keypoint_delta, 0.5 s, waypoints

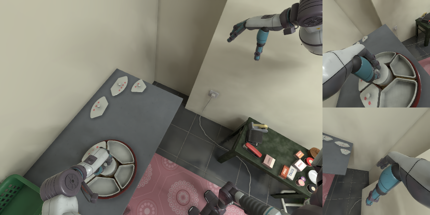R 396 490 587, 0 100 0, -64 0 77, 119, tips 21 -14 152, 30 130 154, 6 130 155. L -200 801 143, 2 100 1, -34 2 -94, 6, tips 21 -43 153, 34 -70 155, 9 -71 154. Base. Camera 898, 6 87 48, 100 -7 0

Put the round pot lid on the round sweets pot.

R500500500t500500500 L500511500503500505498501493t500497500i500502500m500501499 B500500500
